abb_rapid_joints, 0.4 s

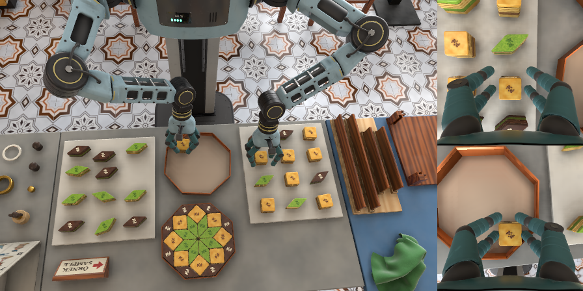R joints 85 22 -120 119 -134 74 28, 380 -52 810, 39 -4 -92, -10 -99 0, 19, tips 19 -20 129, 19 15 128, -19 27 131, -19 -27 131. L joints 86 57 -122 122 -138 57 -6, 438 213 811, 39 0 -92, -1 -100 0, 51, tips 19 34 131, 19 -33 131, -19 -33 131, -19 33 131. Torso joints 704. Base. Camera 823 -18 1808, -40 8 -91, 7 100 6
T_ROB_R: MoveAbsJ [84.5,21.5,-120.4,119.0,-134.2,74.2,27.8], vmax, fine, tool0;
T_ROB_R: g_MoveTo 18.8;
T_ROB_R: Set_thumb [18.6,-20.0,129.0];
T_ROB_R: Set_index [18.6,15.0,127.9];
T_ROB_R: Set_middle [-18.6,26.8,131.0];
T_ROB_R: Set_ring [-18.6,-26.8,131.0];
T_ROB_L: MoveAbsJ [86.2,57.0,-121.6,121.8,-138.2,57.3,-6.0], vmax, fine, tool0;
T_ROB_L: g_MoveTo 50.6;
T_ROB_L: Set_thumb [18.6,33.7,130.8];
T_ROB_L: Set_index [18.6,-33.2,131.1];
T_ROB_L: Set_middle [-18.6,-33.2,131.1];
T_ROB_L: Set_ring [-18.6,33.2,131.1];
Set_torso [703.6];
Set_base [0.0,0.0,0.0];

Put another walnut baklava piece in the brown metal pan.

T_ROB_R: MoveAbsJ [83.5,21.5,-120.2,118.4,-135.0,74.1,27.5], vmax, fine, tool0;
T_ROB_R: g_MoveTo 46.6;
T_ROB_R: Set_thumb [18.6,-32.3,131.1];
T_ROB_R: Set_index [18.6,31.8,130.9];
T_ROB_R: Set_middle [-18.6,32.7,130.9];
T_ROB_R: Set_ring [-18.6,-32.6,131.0];
T_ROB_L: MoveAbsJ [85.7,56.8,-121.8,121.3,-138.8,56.8,-5.7], vmax, fine, tool0;
T_ROB_L: g_MoveTo 32.5;
T_ROB_L: Set_thumb [18.6,25.0,130.4];
T_ROB_L: Set_index [18.6,-21.5,129.7];
T_ROB_L: Set_middle [-18.6,-22.7,130.6];
T_ROB_L: Set_ring [-18.6,21.9,129.9];
Set_base [0.1,-0.1,0.0];
